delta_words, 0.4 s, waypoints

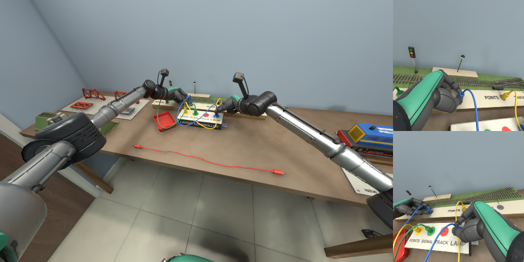R 77 341 497, -72 63 28, 41 7 91, 0, tips 16 37 125, 16 53 126, 6 44 68, -10 41 60, -22 40 54. L -58 366 620, 76 64 -10, -8 -6 -99, 0, tips 10 -39 123, 16 -58 125, 7 -45 62, -10 -43 55, -22 -42 50. Base. Head 15 31. Camera 417, -4 68 73, 100 6 0

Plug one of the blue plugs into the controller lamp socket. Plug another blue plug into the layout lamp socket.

R right 1 down 21 near 1 tipnear 1t499512497i501490496m500500497r500501498l500501499 L right 1 down 1 away 1 tipaway 0t511471487i507536480m500500499r500500500l500500500
